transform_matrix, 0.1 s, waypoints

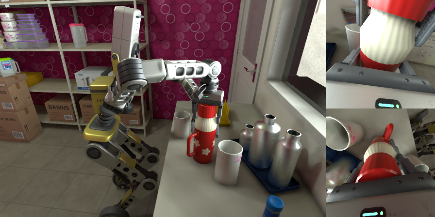R 440 -302 943, 0 0 -100, -92 38 0, 87. L 439 -313 874, -11 -98 -15, -99 11 0, 88. Base. Camera 296 -1010 1340, -4 90 -44, 100 3 -2
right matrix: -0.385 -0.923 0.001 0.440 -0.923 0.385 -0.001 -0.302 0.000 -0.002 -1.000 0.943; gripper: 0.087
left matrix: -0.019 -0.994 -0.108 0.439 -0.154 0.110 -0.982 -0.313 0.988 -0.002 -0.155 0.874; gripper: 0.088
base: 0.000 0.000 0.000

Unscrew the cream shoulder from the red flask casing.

right matrix: -0.286 -0.958 0.001 0.439 -0.958 0.286 -0.001 -0.302 0.000 -0.002 -1.000 0.943; gripper: 0.077
left matrix: -0.013 -0.994 -0.104 0.439 -0.152 0.105 -0.983 -0.313 0.988 0.003 -0.152 0.875; gripper: 0.078
